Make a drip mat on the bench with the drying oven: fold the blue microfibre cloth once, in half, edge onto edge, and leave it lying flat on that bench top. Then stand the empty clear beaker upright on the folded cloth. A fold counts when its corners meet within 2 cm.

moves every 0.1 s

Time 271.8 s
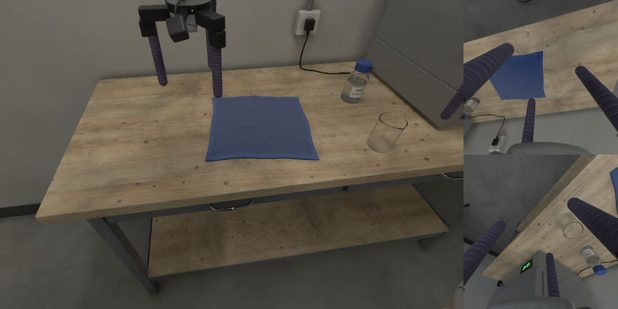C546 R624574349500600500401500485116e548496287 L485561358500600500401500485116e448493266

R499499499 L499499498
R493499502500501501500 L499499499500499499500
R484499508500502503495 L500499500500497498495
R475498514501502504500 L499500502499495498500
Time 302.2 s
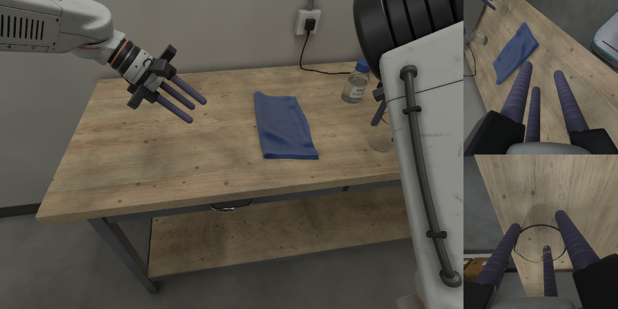C546 R614613381500600500420500560069e549518313 L482584367570571501466535413044e410506276

R499484499
R499481499
R499482499
R500486499
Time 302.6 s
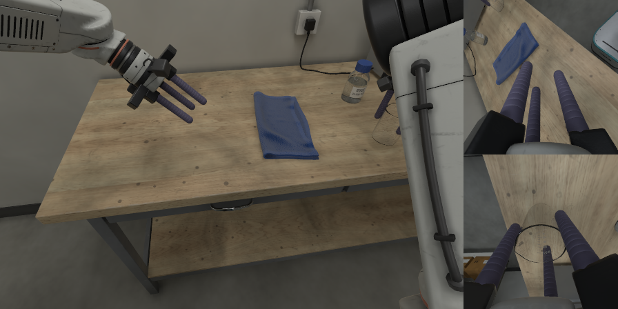C546 R614605382500600501420500560069e549516311 L482584367570571501466535413044e411506276

hold
hold
hold
R497495500500496500500e498503503
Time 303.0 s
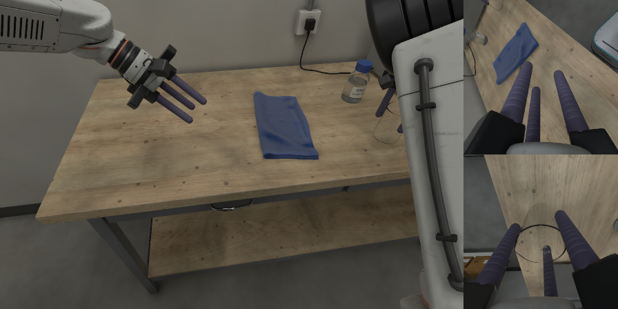C546 R614605381500600500420500560069e550515311 L482584367570571501466535413044e410506276

R493490501500493500500
R483487504500490500500
R472487507500488500500
R463487512500487500500
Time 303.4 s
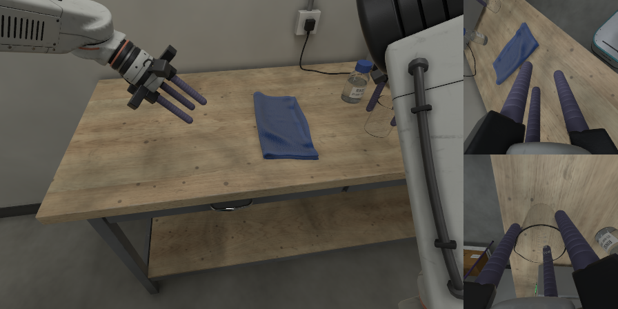C546 R607601384500600500412500547069e546514309 L482584367570571501466535413044e410506276

R457489514500488500500e482503498
R454492515500489500500e480505499
R453494515500489500500e483506500
R453495515500489500500e486506500
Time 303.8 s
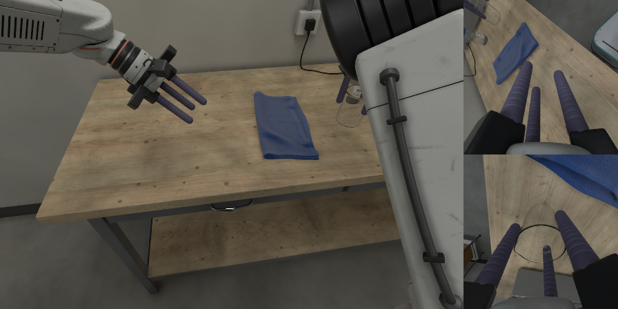C546 R585597392500600500404500529069e538514307 L482584367570571501466535413044e411506276

R454498514500490500500
R455499515500490501500e495503501
R455501515500490501500e499503503
R455504515500490501500e501504504
